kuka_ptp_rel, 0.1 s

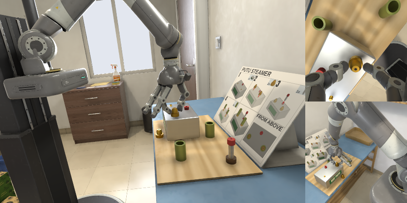R joints -32 43 -34 109 25 46 106, 576 43 943, 0 0 -100, -79 -62 0, 31, tips 0 -29 176, 30 120 162, 0 26 178, -30 121 160. Torso joints 860. Base. Camera 612 -682 1179, -16 95 -26, 98 14 -11

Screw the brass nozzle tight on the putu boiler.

PTP_REL {A1 2.13, A2 -0.83, A3 2.97, A4 0.05, A5 -3.15, A6 -1.24, A7 -9.42}
GRIP(31.2)
SET_index({index_x 0.0, index_y 1.0, index_z 0.3})
